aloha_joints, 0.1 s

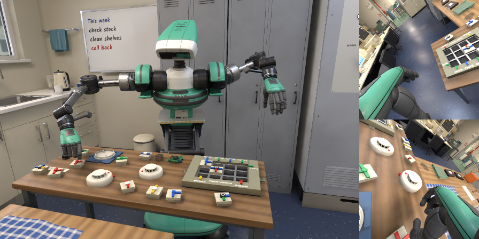R joints 66 92 -72 95 117 -44 -45, 479 -448 862, 3 2 -100, 83 56 4, 18, tips 17 24 106, 17 70 107, 6 44 74, -10 40 66, -21 39 59. L joints 67 123 -48 133 99 -53 20, 374 401 1035, 0 1 -100, -100 1 0, 96, tips 15 12 123, 21 -106 124, 4 -106 125, -13 -107 122, -28 -104 102. Torso joints 221. Base. Camera 1389 15 1287, -96 -2 -28, -1 100 -3
[1.163, 2.141, -0.844, 2.317, 1.732, -0.928, 0.344, 1.00, 0.015, 0.012, 0.123, 0.021, -0.106, 0.124, 0.004, -0.106, 0.125, -0.013, -0.107, 0.122, -0.028, -0.104, 0.102, 1.159, 1.600, -1.258, 1.660, 2.046, -0.763, -0.786, 0.19, 0.017, 0.024, 0.106, 0.017, 0.070, 0.107, 0.006, 0.044, 0.074, -0.010, 0.040, 0.066, -0.021, 0.039, 0.059, 0.221, 0.000, 0.000, 0.000]

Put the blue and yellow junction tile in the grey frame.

[1.163, 2.140, -0.844, 2.316, 1.731, -0.928, 0.345, 1.00, 0.015, 0.012, 0.123, 0.021, -0.106, 0.124, 0.004, -0.106, 0.125, -0.013, -0.107, 0.122, -0.028, -0.104, 0.102, 1.151, 1.582, -1.245, 1.484, 2.154, -0.845, -0.959, 0.19, 0.017, 0.023, 0.106, 0.017, 0.070, 0.107, 0.006, 0.043, 0.074, -0.010, 0.040, 0.065, -0.021, 0.040, 0.059, 0.221, 0.000, 0.000, 0.000]
